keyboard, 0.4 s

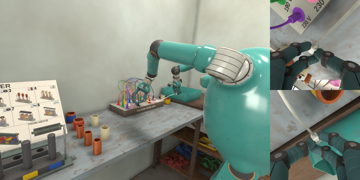R 397 295 1338, 27 87 40, -32 -32 89, 0, tips 0 -8 143, 12 13 147, -12 -1 143. L 23 300 1004, -44 85 -30, 90 40 -20, 0, tips 0 7 143, 12 -14 146, -12 1 143. Base. Camera 411, 1 21 98, 100 -5 0

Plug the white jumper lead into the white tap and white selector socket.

R> a17 r32 s1 k5 e5 j12 L> a16 r31 w9 i13 q8 l1
